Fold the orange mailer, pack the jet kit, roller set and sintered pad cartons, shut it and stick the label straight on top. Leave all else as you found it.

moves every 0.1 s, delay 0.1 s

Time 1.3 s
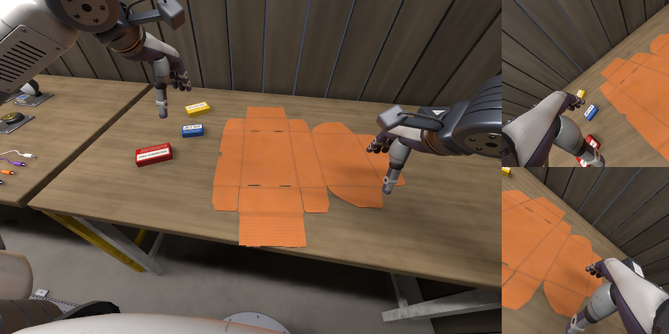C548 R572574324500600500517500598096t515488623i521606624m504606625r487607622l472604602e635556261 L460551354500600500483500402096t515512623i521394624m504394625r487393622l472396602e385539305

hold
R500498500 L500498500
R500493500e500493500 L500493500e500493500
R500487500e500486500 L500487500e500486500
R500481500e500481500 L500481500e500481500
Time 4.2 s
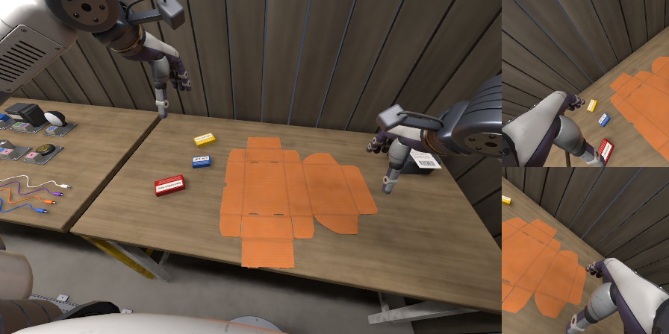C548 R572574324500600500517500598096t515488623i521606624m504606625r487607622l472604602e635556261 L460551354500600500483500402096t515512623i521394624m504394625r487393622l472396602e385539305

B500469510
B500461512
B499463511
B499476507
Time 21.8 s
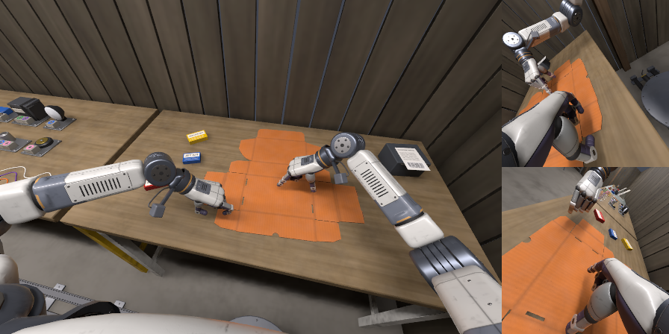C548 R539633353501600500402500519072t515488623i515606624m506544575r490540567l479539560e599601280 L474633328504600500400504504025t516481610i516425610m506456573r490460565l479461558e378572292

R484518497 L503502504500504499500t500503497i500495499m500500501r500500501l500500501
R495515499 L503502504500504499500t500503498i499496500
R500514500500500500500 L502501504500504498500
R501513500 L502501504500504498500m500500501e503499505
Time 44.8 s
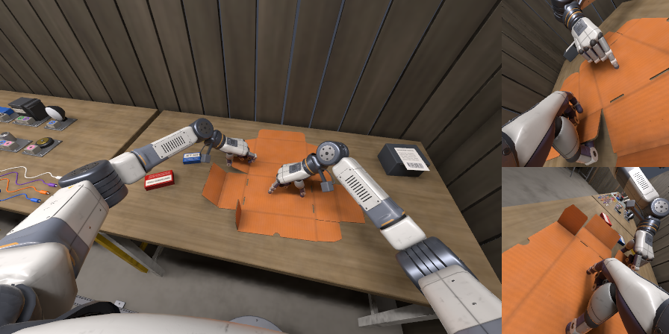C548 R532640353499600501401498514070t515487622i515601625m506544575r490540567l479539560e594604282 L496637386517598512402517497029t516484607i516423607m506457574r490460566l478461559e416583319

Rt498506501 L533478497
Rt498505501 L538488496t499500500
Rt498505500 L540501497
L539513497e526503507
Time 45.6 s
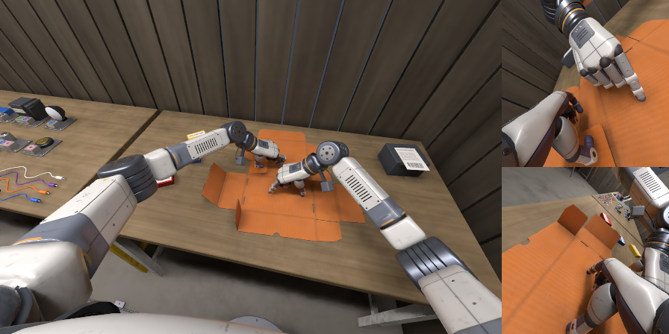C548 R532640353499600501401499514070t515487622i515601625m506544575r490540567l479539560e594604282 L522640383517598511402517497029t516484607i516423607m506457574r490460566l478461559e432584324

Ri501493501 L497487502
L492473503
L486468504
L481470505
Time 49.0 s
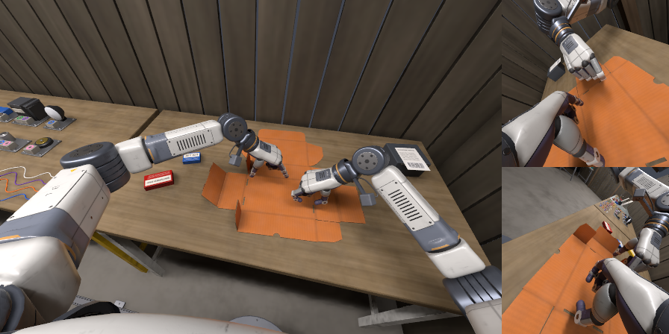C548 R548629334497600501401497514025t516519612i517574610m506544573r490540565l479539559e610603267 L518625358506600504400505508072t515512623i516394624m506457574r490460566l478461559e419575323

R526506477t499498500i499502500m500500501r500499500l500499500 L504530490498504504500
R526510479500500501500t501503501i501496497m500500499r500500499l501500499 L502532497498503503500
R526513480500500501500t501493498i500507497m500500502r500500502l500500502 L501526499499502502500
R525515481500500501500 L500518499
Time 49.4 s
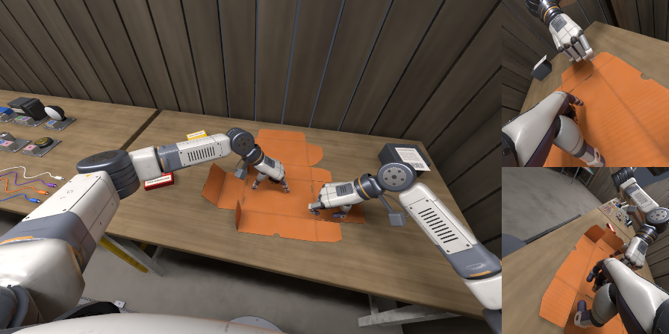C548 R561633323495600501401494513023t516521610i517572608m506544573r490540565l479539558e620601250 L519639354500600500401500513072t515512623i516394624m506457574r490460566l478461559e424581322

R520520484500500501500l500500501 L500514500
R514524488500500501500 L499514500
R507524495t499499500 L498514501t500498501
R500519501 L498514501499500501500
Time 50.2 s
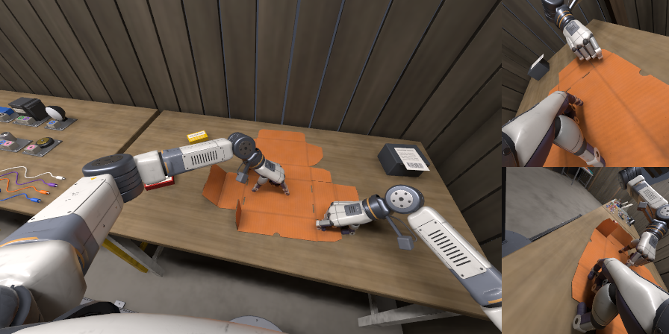C547 R565644318493600501401493513030t516516607i516578607m506544574r490540566l478539559e622602243 L520641355501600501401501513073t515514622i515394624m506457574r490460566l478461559e425583323

Lt500496502
R496502502
R496499502t500502499 Lt500495502
R496493502t500503499 Li499500500
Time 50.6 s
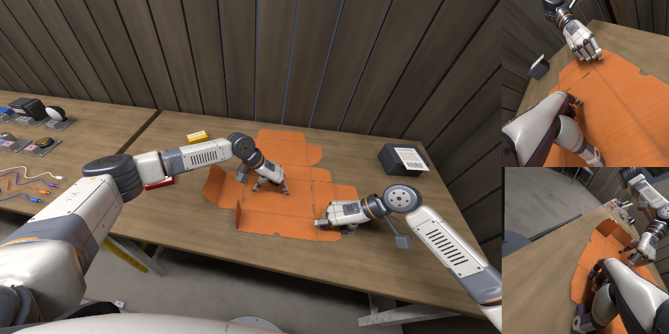C547 R564644319494600501401494513032t516514608i516578607m506544574r490540566l478539559e621602244 L520641355501600501401501513073t515514622i516394624m506457574r490460566l478461559e425583323

R494484502 Lt499494502
R491478502
R488476503t499504498 Lt500493502
R484477504t499505498
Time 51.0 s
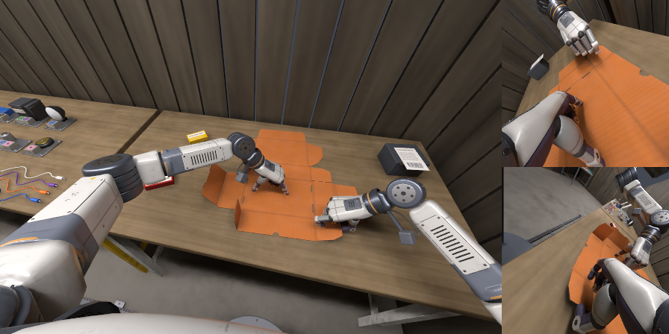C547 R563636319494600502401494513032t516514608i516578607m506544574r490540566l478539559e622601245 L520641355501600501401500514074t514514622i515394624m506457574r490460566l478461559e425583323

R480481505 Lt501492502
R479485504t499504498
R485493503 Lt501491503
R496499503499500502500 Li500501500
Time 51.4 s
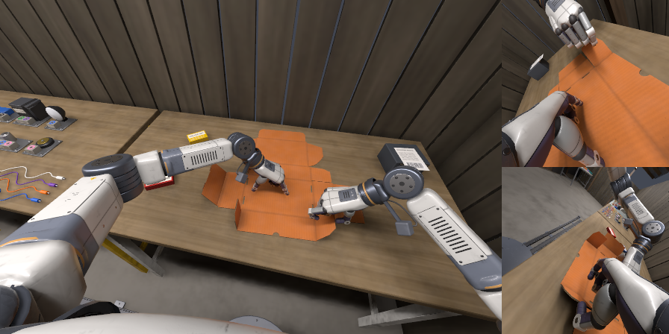C547 R556628320494600502401494513028t516518606i516578607m506544574r490540566l478539559e621601251 L520641355500600501401500514074t514514622i515394623m506457574r490460566l478461559e425583323

R509496502500500507500
R521494501501500511500 Lt502491503
R530510499501500508500t500498501
R530530498t500497501 Lt502491503i501502501
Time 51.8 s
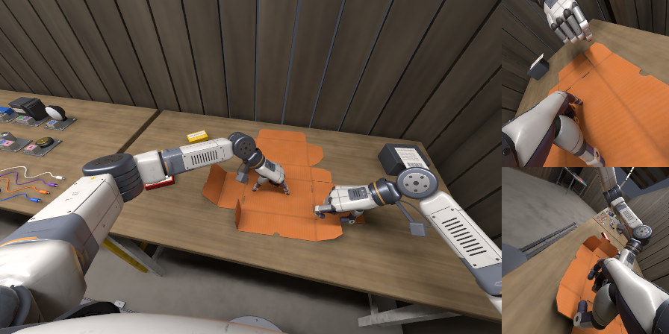C548 R561626319484599503402483513027t516519606i516578607m506544574r490540566l478539559e623600247 L520641355500600501401500514073t515513623i515393623m506457574r490460566l478461559e425582323

R519537500 Lt502490503i501504501
R505534502 Li501505502
R491522503 Li500506502
R482509504 Li500508502
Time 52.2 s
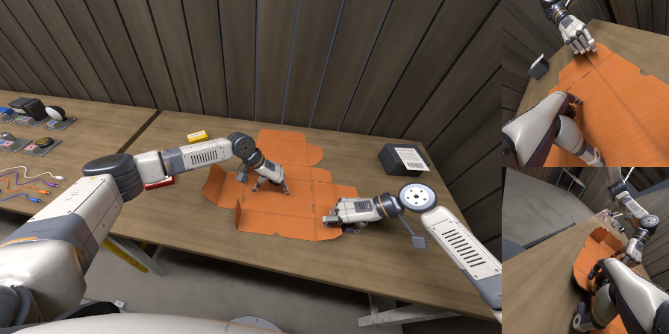C548 R566641318483598503402482513030t516516607i516578607m506544574r490540566l478539559e622603241 L520641355500600501401500514073t515513623i516394623m506457574r490460566l478461559e425582323

R480498505 Li500509502
R481491504 Lt501489503i500510503
R479482504 Li500511503
R475474505 Lt501488503i500513503
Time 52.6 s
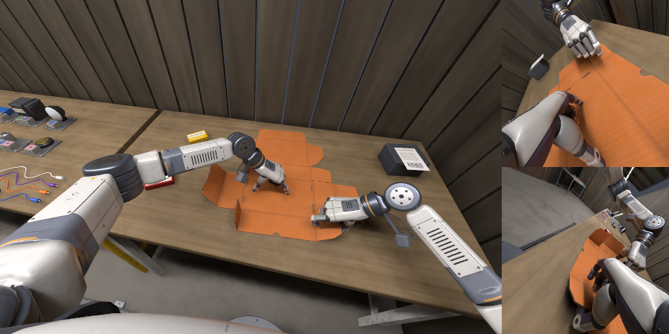C548 R558638319483599503402483513030t516516607i516578607m506544574r490540566l478539559e620604244 L520641355501600501401501514074t515514622i516394623m506457574r490460566l478461559e425582323

R467478507 Li500514503
R462488508 Lt501487503
R461501507 Li500514504
R463512507 Lt501486504
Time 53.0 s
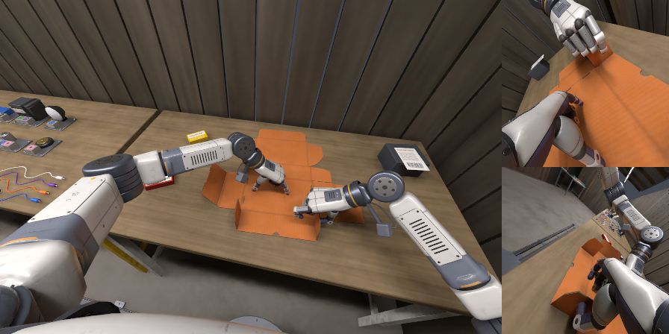C548 R541631322483599503402483513030t516516607i516578607m506544574r490540566l478539559e614607254 L520641355501600501401501514074t515515622i515395623m506457574r490460566l478461559e425583323

R468525506 Lt501485504
R476531505
R487522503 Lt502485504
R497506502 Lt502484504
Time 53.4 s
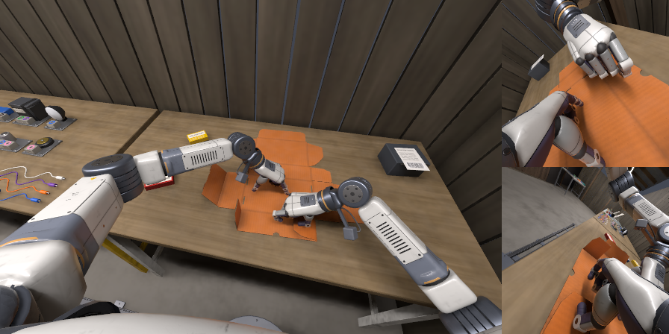C548 R531640323483599502402483513030t516516607i516578607m506544574r490540566l478539559e607612256 L520641355501600501401501514073t515514622i515396624m506457574r490460566l478461559e425583323

R505487502
R509473501t501499500
R514468500 Lt502484504
R519470500 Lt502483504
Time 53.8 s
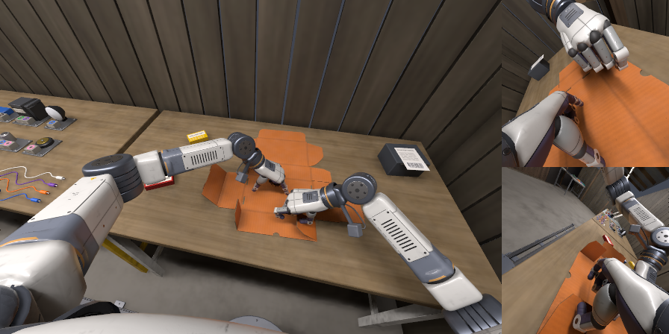C548 R534631323483598503402483513030t516516607i516578607m506544574r490540566l478539559e610609257 L520641355501600501401501514073t515514622i515396624m506457574r490460566l478461559e425583323

R524473500
R525477498500500500500 Lt502483505
R521488493503501496500t499500500 Lt502482505
R516498489507502493500
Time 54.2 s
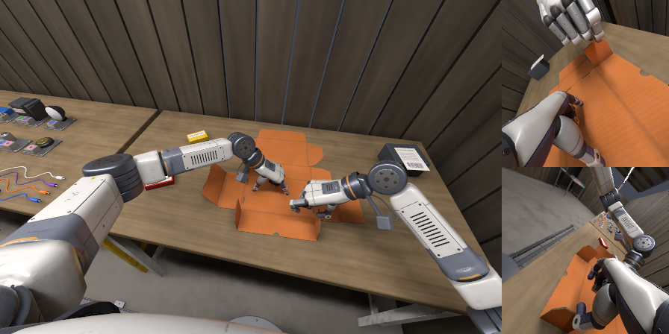C548 R543621321484599504402483513030t517516607i516578607m506544574r490540566l478539559e615605256 L520641355501600501401501514073t515514623i515395624m506457574r490460566l478461559e425583323

R513504487509502491500 L498515500
R513505486509502490500 Li501513503
R513504486509503491500
R512504488508503492500
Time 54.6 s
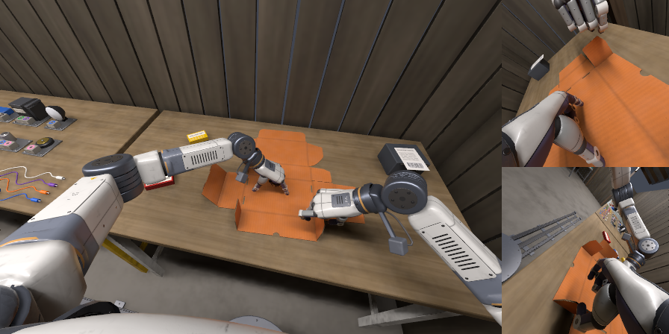C548 R550622314499598520401496516030t516516607i516578607m506544574r490540566l478539559e624600245 L520641355501600501401501514072t515513623i515395624m506457574r490460566l478461559e425583323

R507503493505501495500 Lt501482504
hold
hold
hold
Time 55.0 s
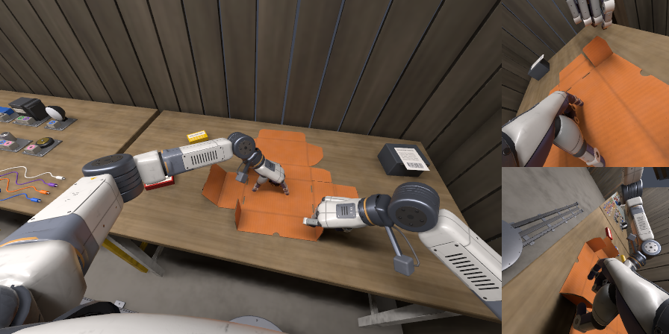C547 R552622312504597524401500517030t516516607i516578607m506544574r490540566l478539559e625598242 L520640355501600501401501513072t515513623i516395624m506457574r490460566l478461559e425583323

Li500514503
Lt501481504
R501502504
hold
R501502504
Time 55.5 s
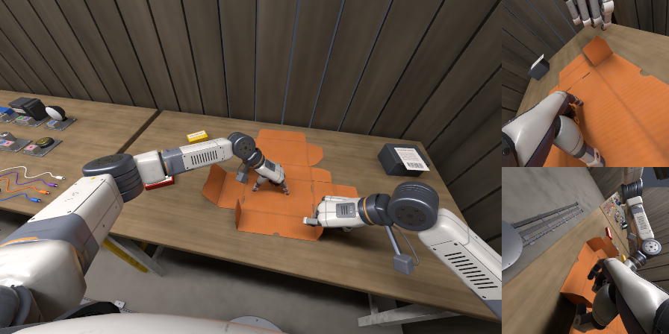C547 R552622313504597524401500517030t516516607i516578607m506544574r490540566l478539559e625599242 L520640355501600501401501514072t515513623i515395624m506457574r490460566l478461559e425583323

hold
hold
Lt502480505
hold
hold
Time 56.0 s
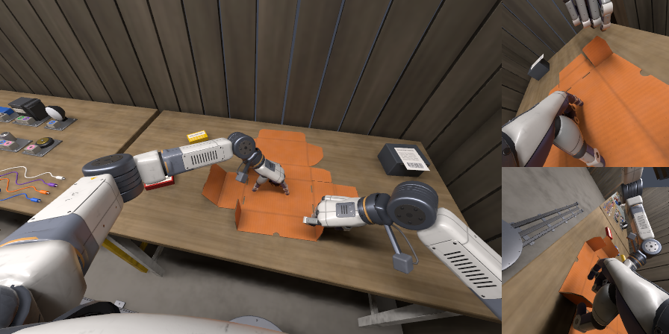C547 R552623313504597524401500517030t516516607i516578607m506544574r490540566l478539559e625599242 L520640355501600501401501514072t515513623i515395624m506457574r490460566l478461559e425583323

hold
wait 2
Lt501481504
hold
hold
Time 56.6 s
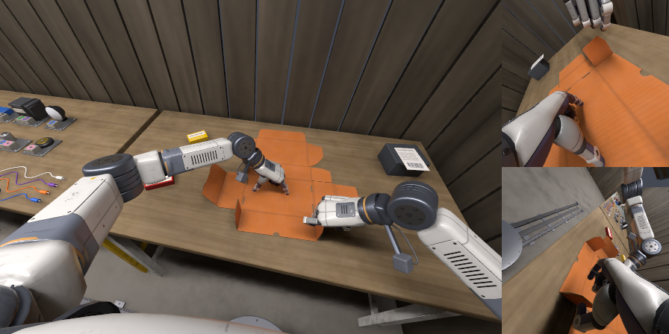C547 R552623313504597524401500517030t516516607i516578607m506544574r490540566l478539559e625599242 L520640355501600501401501514072t515513623i515395624m506457574r490460566l478461559e425583323

Lt501481504
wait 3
Li500514503
hold
R501504502t501505499i500495500
R501511504
R501516506i500495500
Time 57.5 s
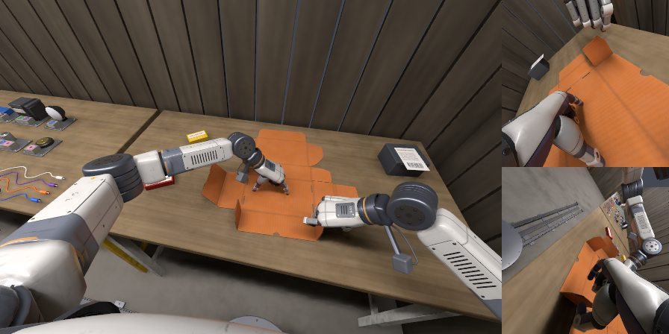C547 R552624313504597524401500517025t516519606i516574607m506544574r490540566l478539559e625599242 L520641355501600501401501514072t515513623i515395623m506457574r490460566l478461559e425582323

R501518506t501503500i501495500
R501518506500501500500i500495500
R501519506t500502500i500495500 Lt501482504
R501516506t500502500i501495500
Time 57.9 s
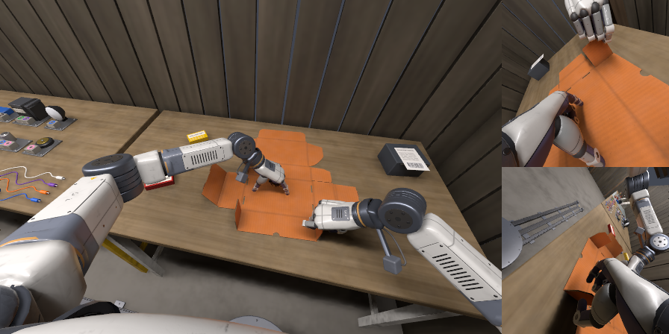C547 R552632315504597524402500517019t517522606i517569608m506544574r490540566l478539559e624601240 L520640355501600501401501514072t515513623i515395623m506457574r490460566l478461559e425582323

R501509504t500504500i501495500 Lt501483504
Ri500495500
Rt500504500i500495500 Lt501484504
Rt500504500i500495500
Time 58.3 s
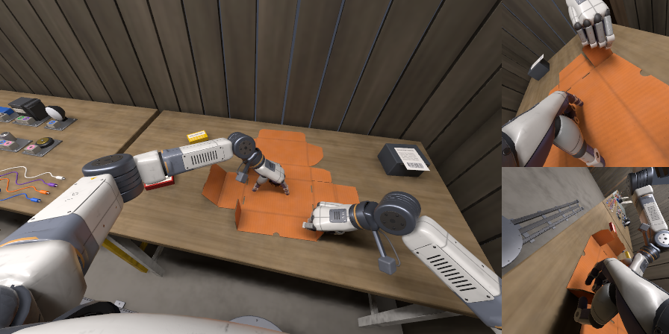C547 R552634315504597524402500518012t517526606i518563608m506543574r490540566l478539559e623602240 L520641355501600501401501514072t515513623i515395624m506457574r490460566l478461559e425583323

Ri501495500 Lt501484504
Rt501504500i501495500
Rt501504500i501495500 Lt501485504
Rt500504500i500495500
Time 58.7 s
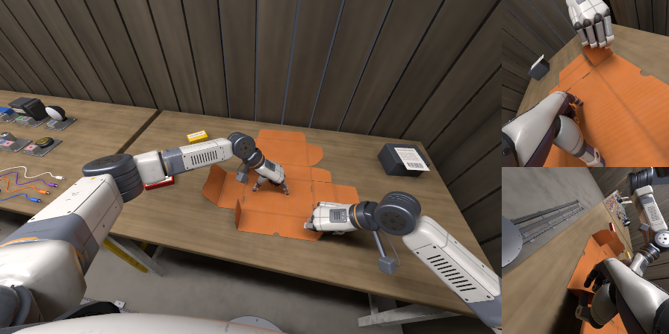C547 R552634315504597524402500518005t518531606i519557608m506543574r490540566l478539559e623602240 L520641355501600501401501514072t515513623i515395624m506457574r490460566l478461559e425583323

Rt500504500i500495500
Rt500500499i500499500
Rt501504497i501496497m500500499r500500498l500500499
Rt501510494i502492493m500500497r500500497l501500497
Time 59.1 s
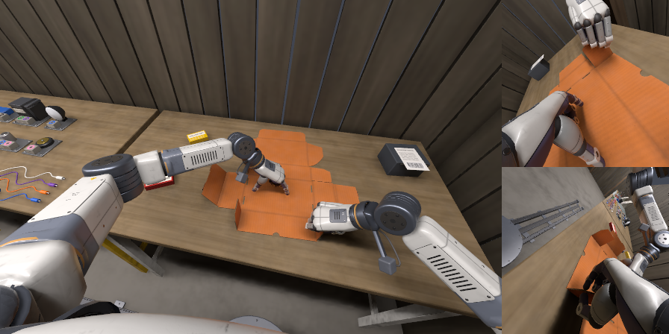C547 R552634315504597524402500517001t518532606i519553607m506543574r490541566l478539559e623602240 L520641355501600501401501514072t515514622i515396624m506457574r490460566l478461559e425583323

Rt502516491i503487490r500500497 Lt501484504
Ri502490494m500500497r500500497
Rt501516491i502489494m500500497r500500497l501500498
R500499505497500501500m500500497l500500498
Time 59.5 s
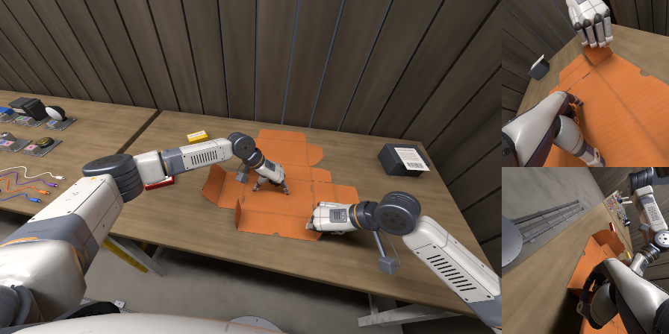C547 R552634315504597524402500517000t518535605i520550605m506544570r490541562l479539556e623602240 L520641355501600501401501514072t515514623i515396624m506457574r490460566l478461559e425583323

R500493513491500502500m500500497r500500497l500500498
R500488521487501502500t502516491i502489493m500500497l500500498 Lt502484504
R500488526485501502500
R500490528485500503500i502489493m500500497r500501497l500501498
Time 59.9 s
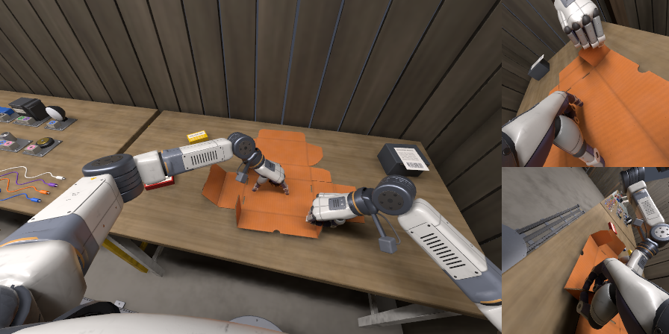C547 R552630321502600508402500517000t519535606i520549605m506546569r490541560l479539554e620602252 L520641355501600501401501513072t514513623i514396624m506457574r490460566l478461559e425583323

R501493530485500503500
R502496531484501503500 Li502513504
R503501531484501503500m500500497r500501498l500501499
R503506530485501503500 Li503513504
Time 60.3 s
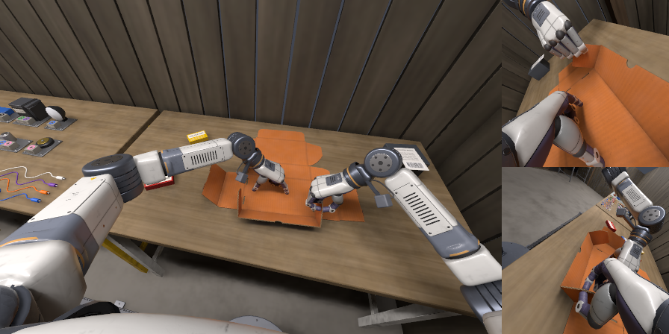C547 R553627330497599484401500517000t520534606i520549606m506546566r490542557l478541552e613600268 L520641355501600501401501513072t514513623i514396624m506457574r490460566l478461559e425583323

R504511530485501503500 Li503513503
R504515527485500503500t500517490i503489491m500499498r499501499l500501499 Lt503485504
R504519525484500502500 Li503513503
R503518520486500502500
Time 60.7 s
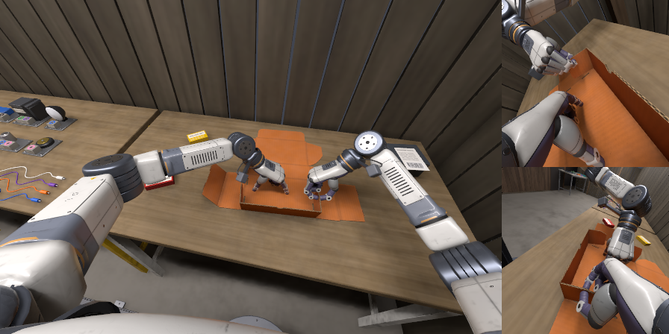C547 R554630339493594465401499517000t519535606i520550606m506546564r490543556l478542551e606598278 L520641355501600501401501513072t515513623i514396624m506457574r490460566l478461559e425583323

R501513511
hold
R501506503500501499500
hold
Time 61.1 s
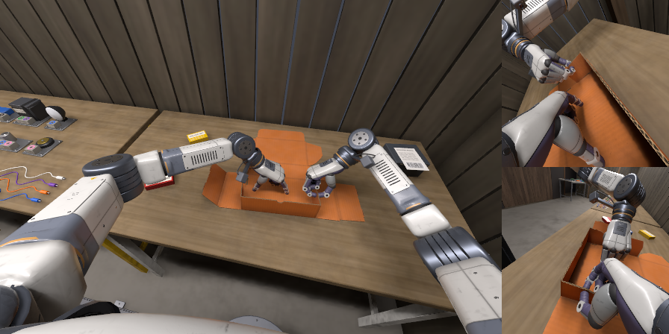C547 R554632342492590457402500517000t518535606i520550606m506545564r490543556l478542551e600597285 L520641356501600501401501513072t515513623i515396624m506457574r490460566l478461559e425583323

Rt501515492m500500499 Li503513504
hold
hold
hold
R501503504t500508496i501493495 Li503512503
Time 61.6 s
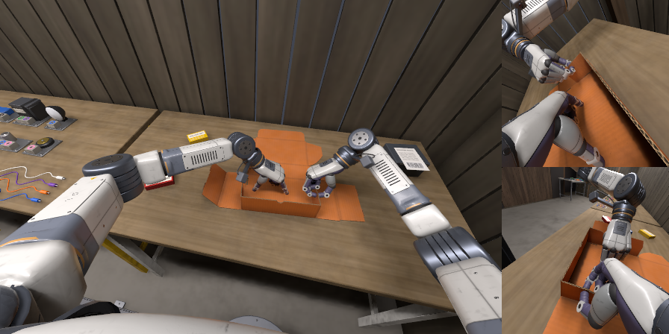C547 R554632342492590457402500517000t518535606i520550606m506545563r490543556l478542551e601597285 L520640356501600501401501513071t515513623i515396624m506457574r490460566l478461559e425583323

R501499506t500501500i500499500
R502488512t500498500i499502500 Lt503486504i503511503
R505475517501500500500t500495500i499504500
R513469520505500500500t499490500i498515500m500500502r500499502l500499501
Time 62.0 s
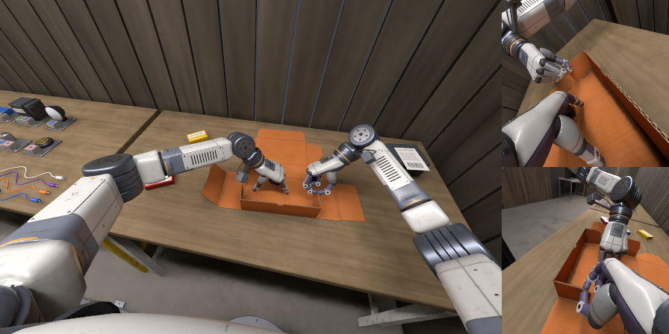C548 R555626345492590457402500517000t519533606i519551606m506545563r490543556l478542551e600593287 L520640355501600501401501513071t516513623i516396624m506457574r490460566l478461559e425582323

R523472519509499500500t498481505i497525501m500497504r501497503l501497503
R535488509511499500500t497486502i497522501m500499506r500498506l500499504 Li502512503
R543504499512499500500t498491500m500500506r500499504l501498504
R545517493512499500500t498498498i499505500m500500506r500500503l501499506 Lt501487503i502513503
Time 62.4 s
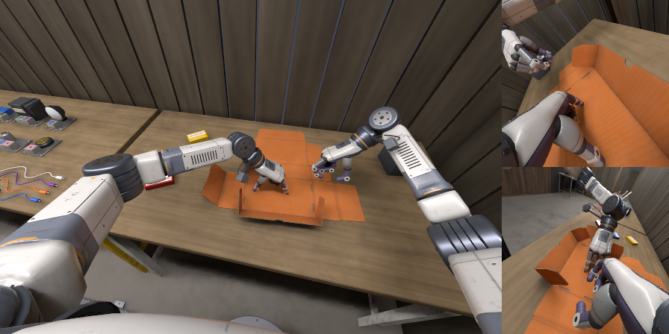C548 R569620349493596472401497516029t516517608i516576607m506544568r490540561l478540555e607590284 L520640355501600501401501513071t516513623i516396624m506457574r490460566l478461559e425582323

R542523492512499500500t500499499m500500505r500500502
R539529492512499500500m500500504r500500502
R536532493512499500500m500500502r500500502
R530536494512499500500r500500502
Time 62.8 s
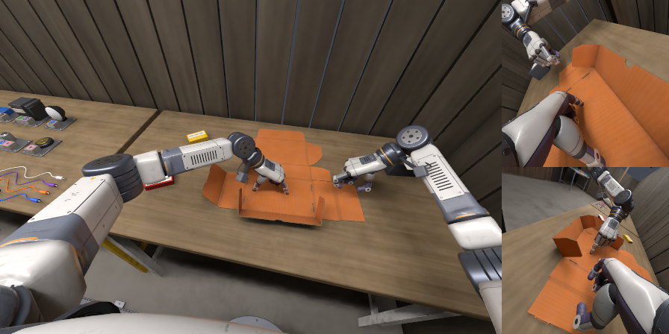C548 R586631346493599491401494514030t516516607i516578607m506544574r490540563l479539559e616594272 L520640355501600501401501513072t515513623i516396624m506457574r490460566l478461559e425583323

R522537496511499500500r500500502 Lt502485504
R511530499506500500500r500500502 Lt501485504
R502521501
R495512503
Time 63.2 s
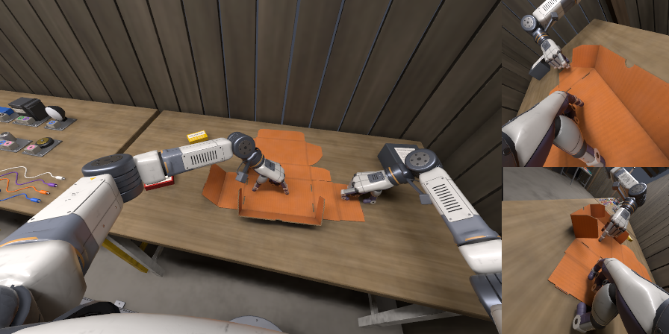C548 R592644345493600501401493513030t516516607i516578607m506543574r490540565l479539559e616598265 L520640355501600501401501513072t515513623i516396624m506457574r490460566l478461559e425583323

R492505503500500500500 Lt501485504i501512503
R491505502
R492505502 Lt502485504
R493505502 Lt502485504
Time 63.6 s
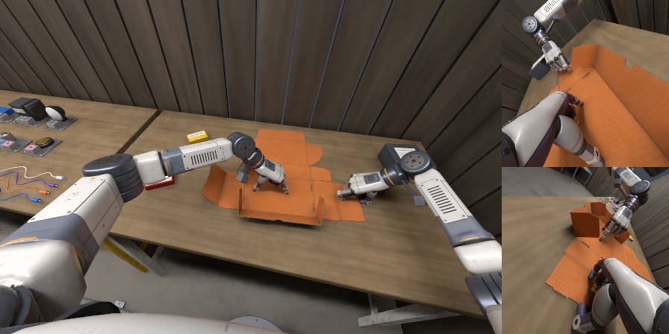C547 R589644346494600502401494513031t516514607i516578607m506543574r490540566l479539559e616598266 L520640355501600501401501513071t515513623i515396624m506457574r490460566l478461559e425583323

R495504502t500502499
R495500501t500503499 Lt502484504
R495495502 Li502512503
R492484502t501504498e504494502
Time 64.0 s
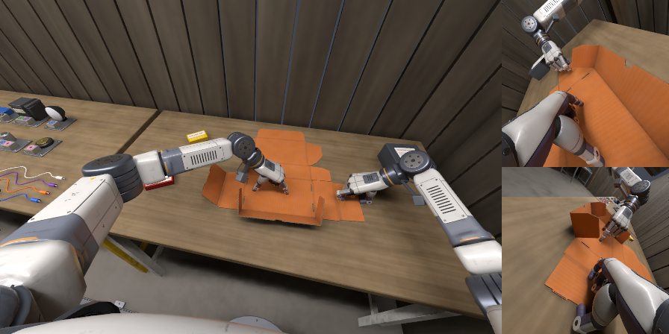C548 R589643345494600501401494513032t515514608i516578607m506543574r490540566l479539559e616598265 L520640355501600501401501513071t515513623i515396624m506457574r490460566l478461559e425583323

R488475503
R482474503t500506497
R477477504
R472482504t500506497
